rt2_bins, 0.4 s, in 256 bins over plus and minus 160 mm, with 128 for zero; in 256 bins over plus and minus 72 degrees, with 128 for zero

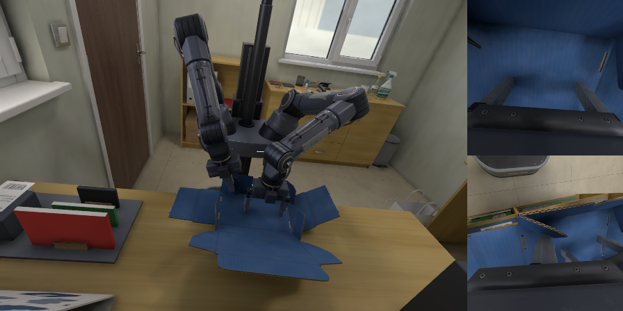R 452 -80 47, 2 36 -93, 6 93 36, 0. L 520 35 15, 0 0 -100, 3 100 0, 109. Base. Camera 1058 -145 560, -85 8 -53, 2 99 12

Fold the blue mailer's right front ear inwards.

0 126 132 126 127 128 128 255 128 128 128 128 128 128 1 128 128 128
